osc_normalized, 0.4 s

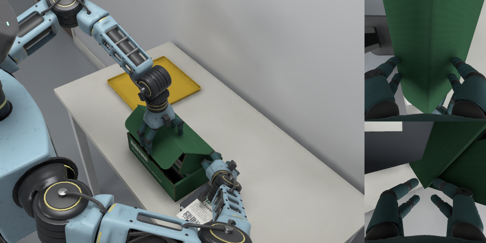R 550 -128 97, 53 64 -56, -37 77 52, 24, tips 19 -20 132, 19 21 131, -19 19 131, -19 -19 131. L 436 11 173, 7 0 -100, 100 0 7, 96, tips 19 56 131, 19 -56 131, -19 -56 131, -19 56 131. Base. Camera 23 -629 1020, 42 56 -72, 80 -60 1

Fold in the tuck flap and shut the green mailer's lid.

[0.000, 0.000, 0.000, 0.000, 0.000, 0.000, 0.83, 0.000, 0.000, 0.000, 0.000, -0.008, -0.001, 0.000, 0.000, 0.000, 0.000, 0.000, 0.000, 0.081, 0.001, -0.137, 0.003, -0.073, 0.001, -0.68, 0.000, 0.000, 0.000, 0.000, 0.000, 0.000, 0.000, 0.000, 0.000, 0.000, 0.000, 0.000, 0.000, 0.000, 0.000]
